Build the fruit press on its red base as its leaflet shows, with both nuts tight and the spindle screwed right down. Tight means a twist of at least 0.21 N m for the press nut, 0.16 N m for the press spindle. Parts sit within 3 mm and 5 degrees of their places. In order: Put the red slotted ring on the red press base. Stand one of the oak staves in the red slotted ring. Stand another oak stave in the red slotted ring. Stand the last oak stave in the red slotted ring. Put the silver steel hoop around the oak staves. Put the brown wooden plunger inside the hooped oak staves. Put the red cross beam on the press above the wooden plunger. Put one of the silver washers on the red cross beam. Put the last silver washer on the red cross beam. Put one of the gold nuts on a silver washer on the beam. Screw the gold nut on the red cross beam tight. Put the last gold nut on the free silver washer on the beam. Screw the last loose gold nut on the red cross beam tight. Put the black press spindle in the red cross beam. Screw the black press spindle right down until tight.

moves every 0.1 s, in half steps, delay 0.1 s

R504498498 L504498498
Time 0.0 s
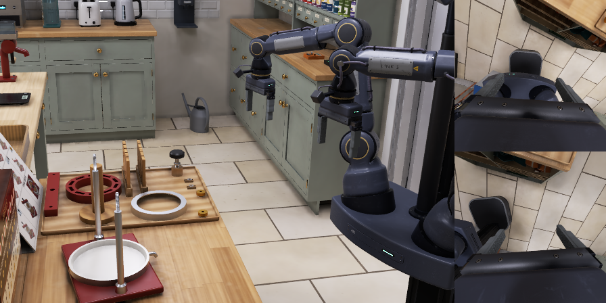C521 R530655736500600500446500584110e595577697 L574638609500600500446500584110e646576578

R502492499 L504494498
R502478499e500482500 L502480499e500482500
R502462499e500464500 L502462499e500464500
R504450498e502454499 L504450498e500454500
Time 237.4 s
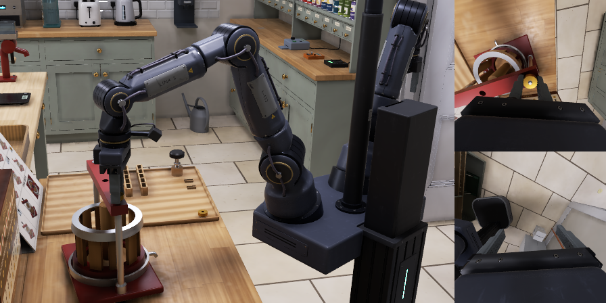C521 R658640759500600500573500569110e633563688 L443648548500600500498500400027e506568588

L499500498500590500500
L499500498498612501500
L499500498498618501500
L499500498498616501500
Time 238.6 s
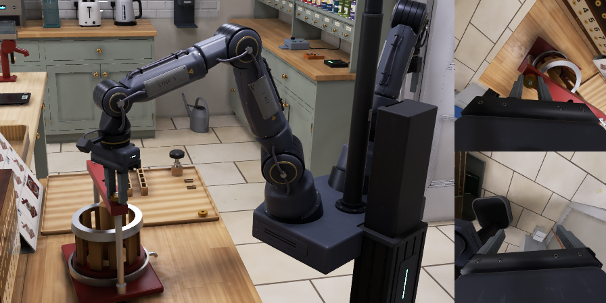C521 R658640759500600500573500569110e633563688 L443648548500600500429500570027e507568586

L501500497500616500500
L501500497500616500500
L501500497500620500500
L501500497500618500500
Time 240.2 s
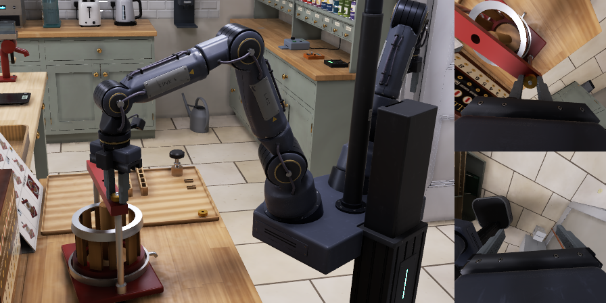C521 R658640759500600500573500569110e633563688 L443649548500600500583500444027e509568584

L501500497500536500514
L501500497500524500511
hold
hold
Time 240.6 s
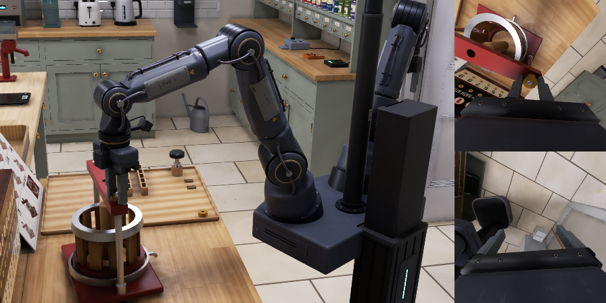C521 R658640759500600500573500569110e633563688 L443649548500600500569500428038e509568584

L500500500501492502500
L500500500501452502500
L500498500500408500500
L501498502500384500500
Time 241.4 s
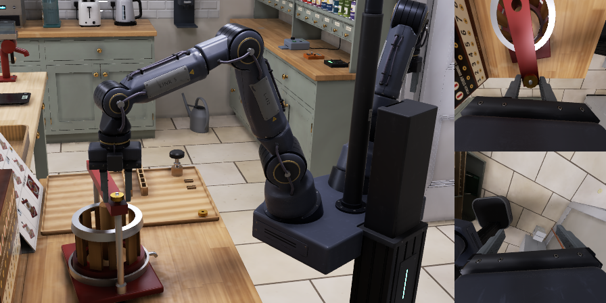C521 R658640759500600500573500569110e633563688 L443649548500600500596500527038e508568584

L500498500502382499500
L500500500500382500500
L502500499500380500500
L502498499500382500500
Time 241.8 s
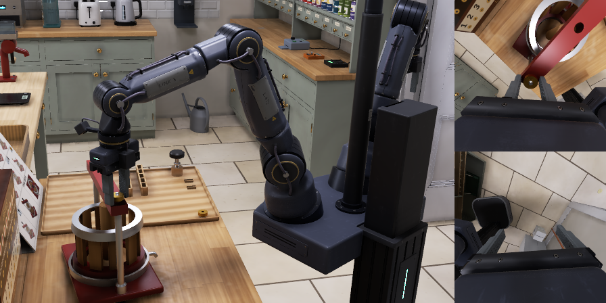C521 R658640759500600500573500569110e633563688 L443649548500600500543500590038e508568585

L502498499500380500500
L502500499500382500500
L502500499501380502500
L500500500501382502500
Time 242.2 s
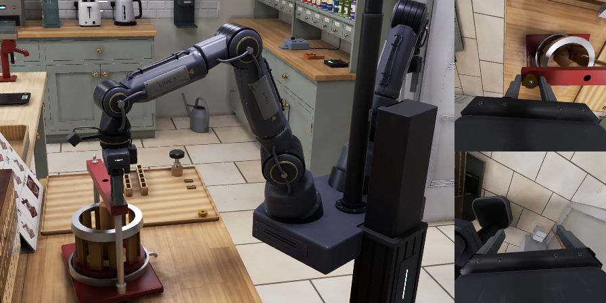C521 R658640759500600500573500569110e633563688 L443649548500600500460500592038e508568586

L500498500500380500500
L500498500502380499500
L502500499503384501500
L502500499500382500500
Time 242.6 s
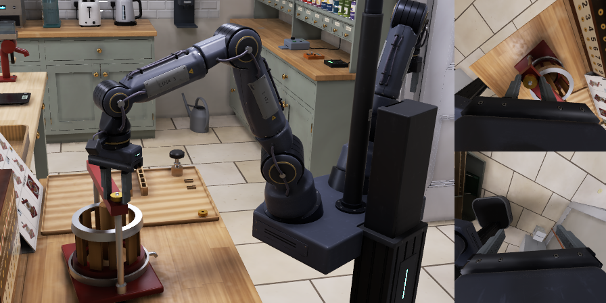C521 R658640759500600500573500569110e633563688 L443649548499600500402499518038e507568587

L502500499500382500500
L500498500500380500500
L502500499500390500500
L500500500500430500500
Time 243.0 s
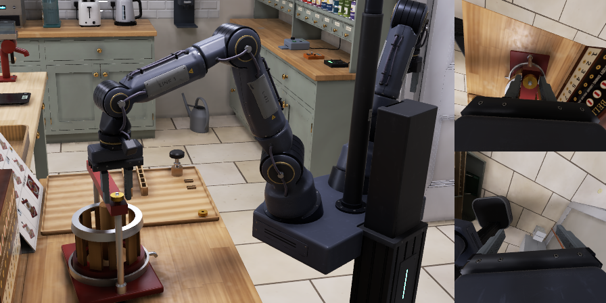C521 R658640759500600500573500569110e633563688 L443649548500600500415500448038e507568587

L500500500500472500500
hold
L502498499
hold
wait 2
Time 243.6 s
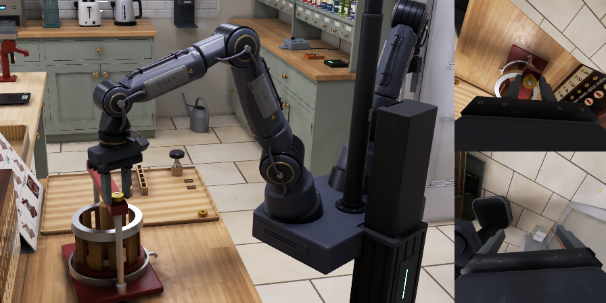C521 R658640759500600500573500569110e633563688 L443649548500600500428500431038e506568588

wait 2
L502498499501500502462
hold
L502500499500500500500
hold
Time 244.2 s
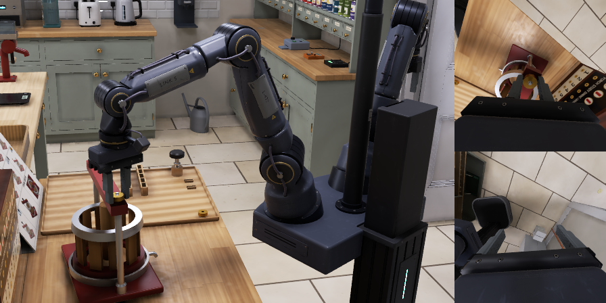C521 R658640759500600500573500569110e633563688 L443649548499600500428500431027e507568588

hold
hold
L501500497500524500500
L501500497500566500500
L501500497500598500500
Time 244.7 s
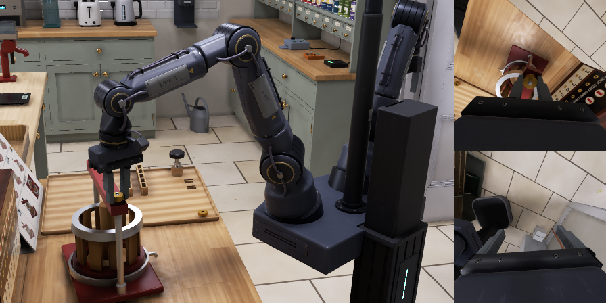C521 R658640759500600500573500569110e633563688 L443649548499600500424500435027e507568588

L502500499500610500500
L502500499498612501500
L502500499498612501500
L502500499498612501500
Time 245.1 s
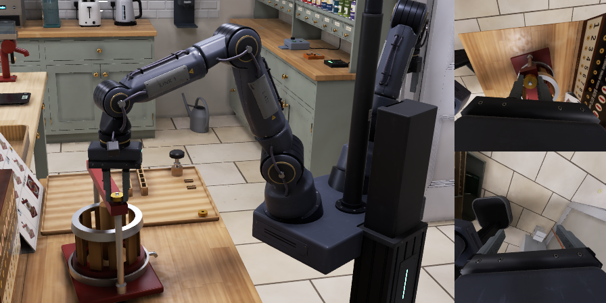C521 R658640759500600500573500569110e633563688 L443649548499600500400499504027e507568587

L502500499500612500500
L502500499498612501500
L504500498498610501500
L504500498498614501500
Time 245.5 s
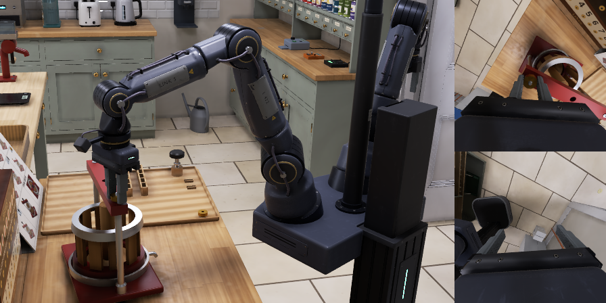C521 R658640759500600500573500569110e633563688 L443649548499600500434499575027e507568586

L504500498500612500500
L504500498498614501500
L504500498498614501500
L503500497498602501500
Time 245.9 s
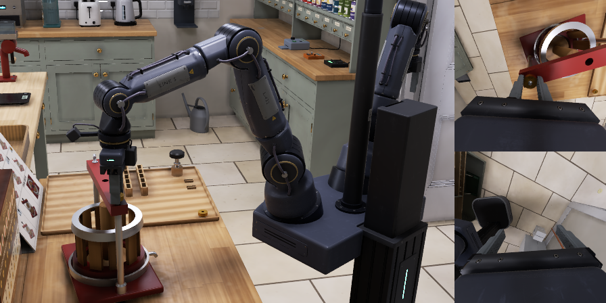C521 R657640759500600500573500569110e633563688 L443649548499600501509500600027e508568585

L503500497497588499500
L503500497498570501500
L503500497498554501500
L503500497498540501500
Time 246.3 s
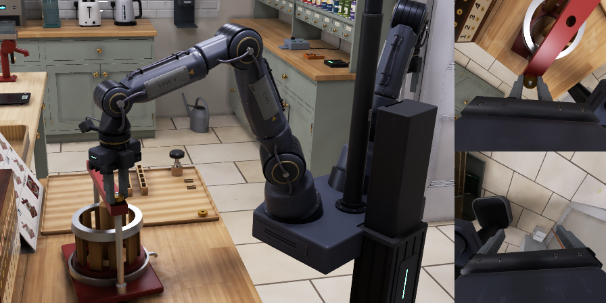C521 R658640759500600500573500569110e633563688 L443649548500600501567500574027e508568585

L503500497498528501500
L503500497498520501500
L503500497498512501500
L503500497498508501500
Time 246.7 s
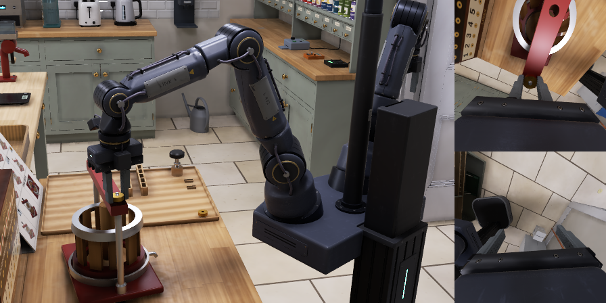C521 R658640759500600500573500569110e633563688 L443649548499600501582500558027e508568585

L503500497500506500500
L503500497500506500500
hold
L502500499500500500500
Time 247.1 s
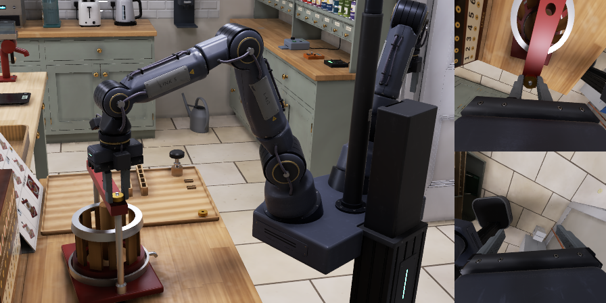C521 R658640759500600500573500569110e633563688 L443649548499600501584500555027e508568585

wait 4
L502500499500500500500
L501500497500506500500
L501500497499514498500
hold
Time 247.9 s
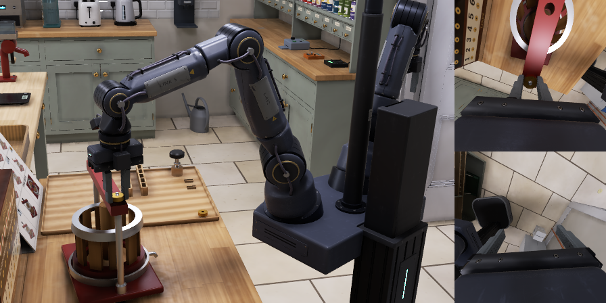C521 R658640759500600500573500569110e633563688 L443649548499600501585500553027e508568585

hold
hold
L502500499500504500515
hold
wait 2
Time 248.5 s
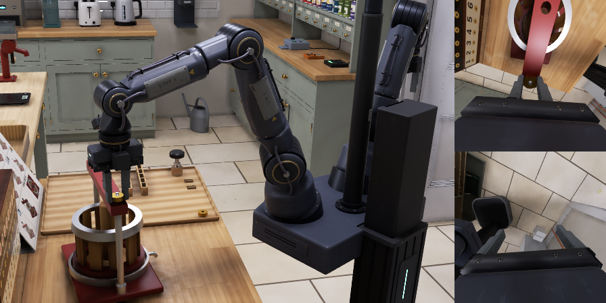C521 R658640759500600500573500569110e633563688 L443649548500600501587500550029e508568585

hold
hold
L500484500
L500458500500496500500
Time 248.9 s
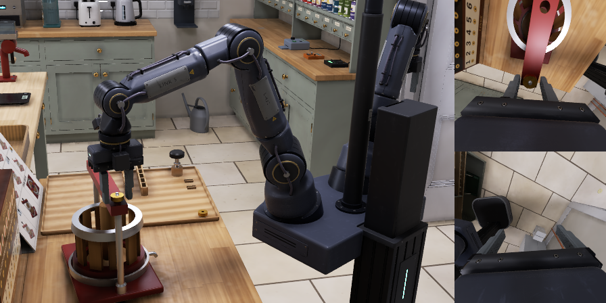C521 R658640759500600500573500569110e633563688 L443649548500600501587500549042e508568585

L503440514
L508444542
L513470568500498500500
L515514585
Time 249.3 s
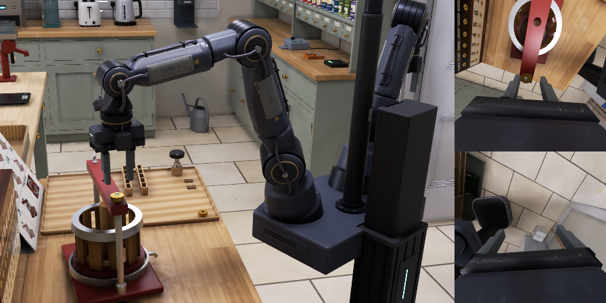C521 R658640759500600500573500569110e633563688 L444638554499600500586500550042e513566585

L518546592
L521556593500498500500
L523554592
L524554596502498499500
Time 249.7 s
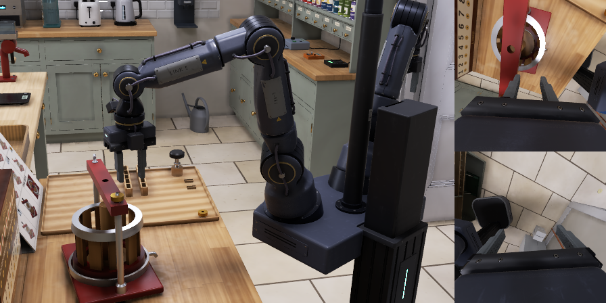C521 R658640759500600500573500569110e633563688 L448647573499600500586500552042e521564585

L526554591502498499500
L529556592
L530554589500498500500
L533556592
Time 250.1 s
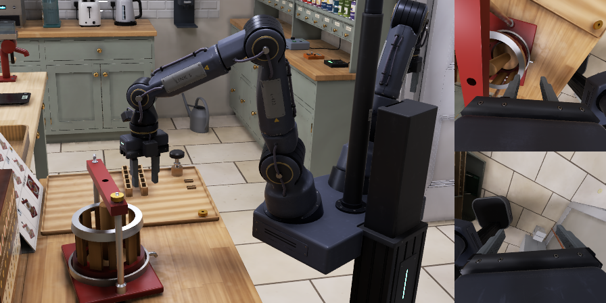C521 R658640759500600500573500569110e633563688 L453659592500600500585500553042e522564584

L535556592500498500500
L536556589502496499500
L536556589
L539554586
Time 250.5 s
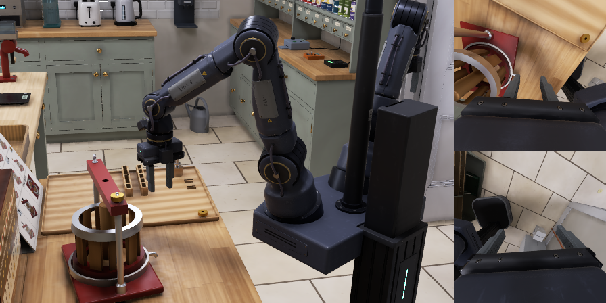C521 R658640759500600500573500569110e633563688 L461671611500600500584500555042e518564585

L541554585500498500500
L544554586
L546556585501498502500
L547556584503498501500
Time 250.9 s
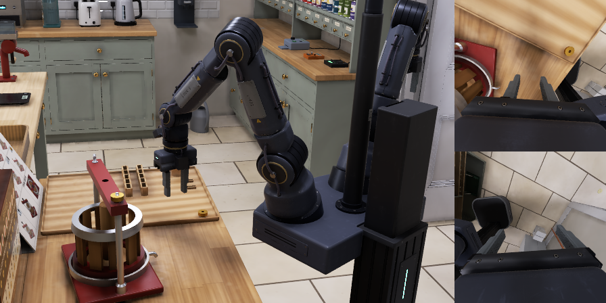C521 R658640759500600500573500569110e633563688 L469682629500600499583500556042e508566590

L549554584502498499500
L550552579
L548554575500498500500
L544552564
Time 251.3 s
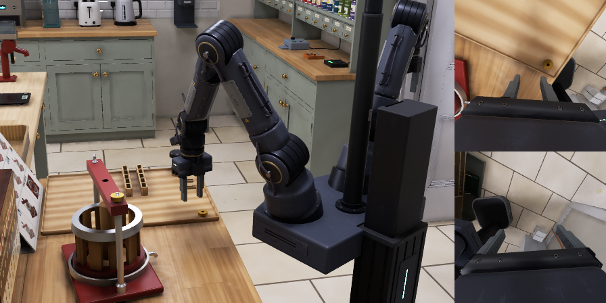C521 R658640759500600500573500569110e633563688 L480694647500600500583500556042e497570603

L532548547502498499500
L519544527
L507530508
L503514501
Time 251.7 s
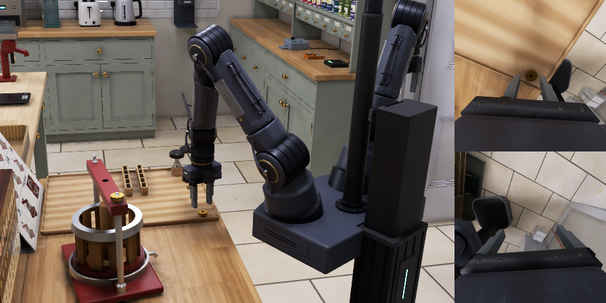C521 R658640759500600500573500569110e633563688 L485704656500600500582500557042e491576619

hold
hold
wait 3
L498500496
hold
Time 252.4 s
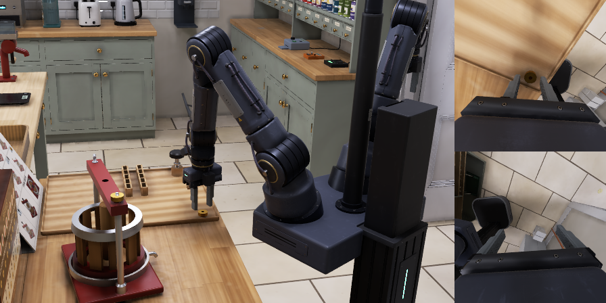C521 R658640759500600500573500569110e633563688 L485705656500600500582500557042e490577621

hold
L501498497
hold
L501500497
L505514496
L507526495
L506528498
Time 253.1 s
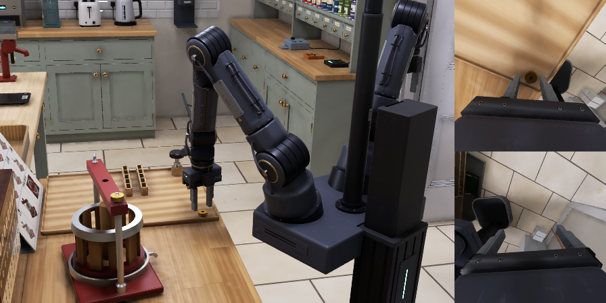C521 R658640759500600500573500569110e633563688 L485706656500600500582500557042e490577621

L503524497
L501514497501500502500
hold
hold
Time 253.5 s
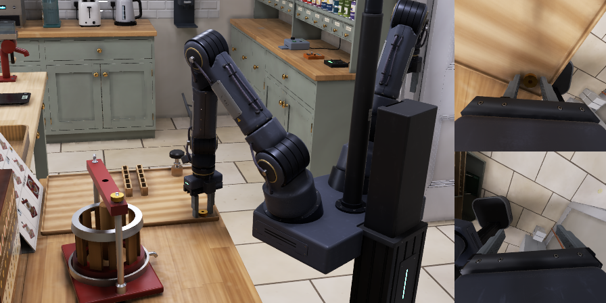C521 R658640759500600500573500569110e633563688 L486711655500600500582500557042e488580627

L501498497500500500460
L501498497500500500460
L501500497500500500460
hold
L499500498500500500468
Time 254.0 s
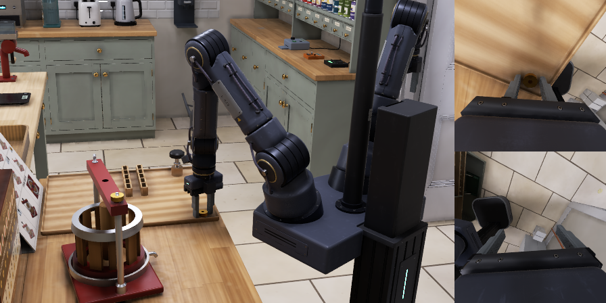C521 R658640759500600500573500569110e633563688 L486711655499600500582500557032e489580627

hold
hold
L501498497
hold
hold
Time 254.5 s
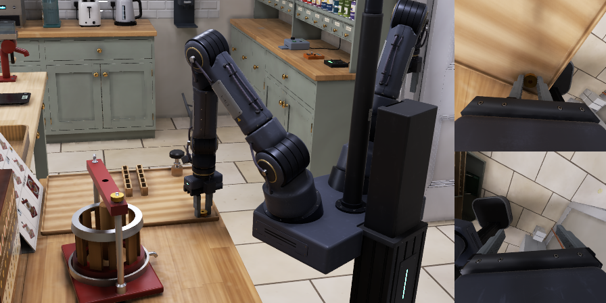C521 R658640759500600500573500569110e633563688 L486711655499600500582500557027e489580627

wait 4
L499472498e503486466
L496442495500496500500
L482416482500474500500
L467410468500448500500
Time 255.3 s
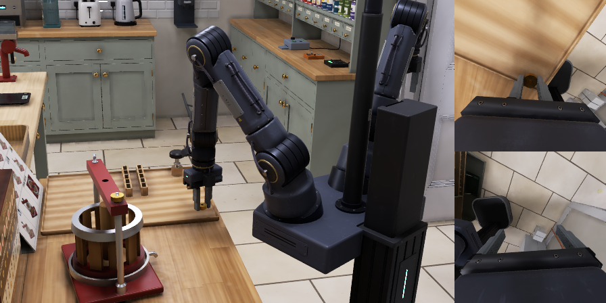C521 R658640759500600500573500569110e633563688 L485703655499600500580501560027e490577620

L450418458500428500500
L441428451500418500500
L437436450500412500500
L438440450500410500500
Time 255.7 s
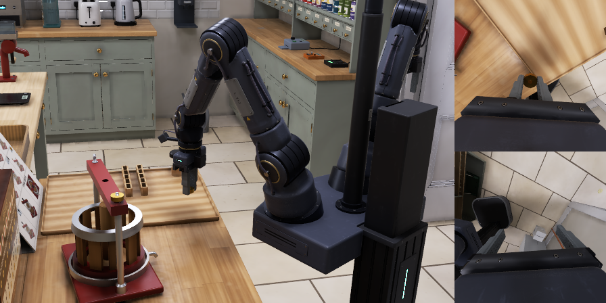C521 R658640759500600500573500569110e633563688 L475687646499600500539500592027e500569604

L444446452500412500500
L447448455500414500500
L448446457500412500500
L450450458500412500500
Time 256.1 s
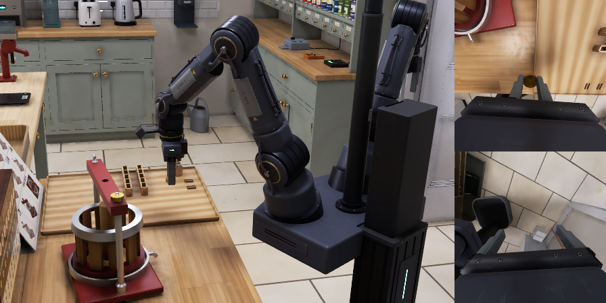C521 R658640759500600500573500569110e633563688 L461674636500600500468500595027e507566595

L448450457500412500500
L450450458500414500500
L450450458501412502500
L450450458501412502500
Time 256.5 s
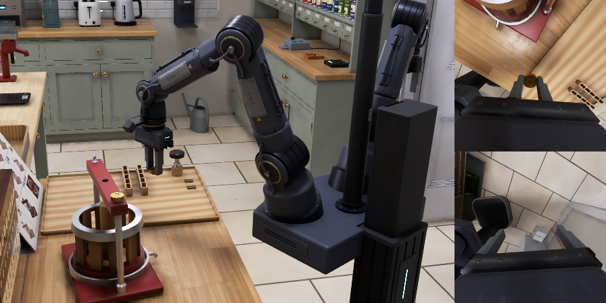C521 R658640759500600500573500569110e633563688 L452665628500600500422500563027e509566593

L448450458500414500500
L448448457500414500500
L444446454500412500500
L444444452500412500500
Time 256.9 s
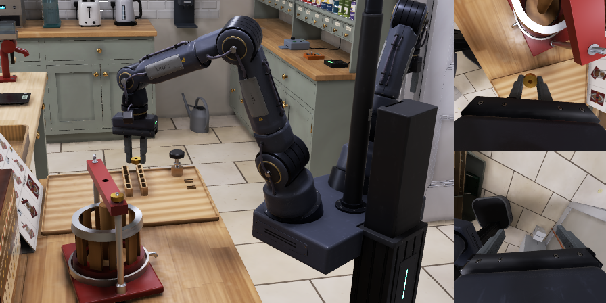C521 R658640759500600500573500569110e633563688 L441654619500600501400500504027e509566593

L438438450500412500500
L435436447498414501500
L438440450500424500500
L447452455500440500500
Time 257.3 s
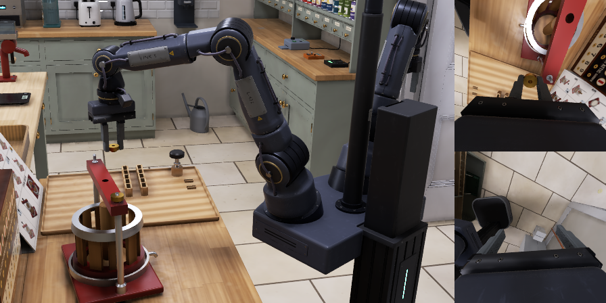C521 R658640759500600500573500569110e633563688 L428641609500600500417500445027e504567596

L460478465500460500500
L478510479498482501500
L491514489
L498506496
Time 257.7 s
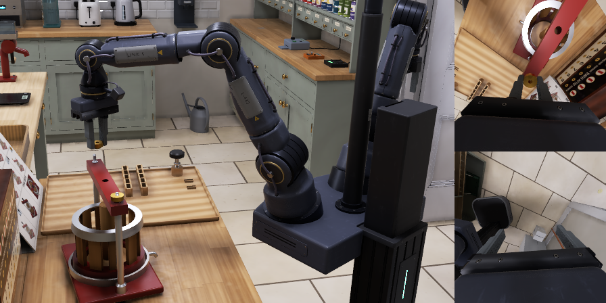C521 R657640759500600500573500569110e633563688 L420639603500600500433500426027e498570600

hold
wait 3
L503498501
hold
hold
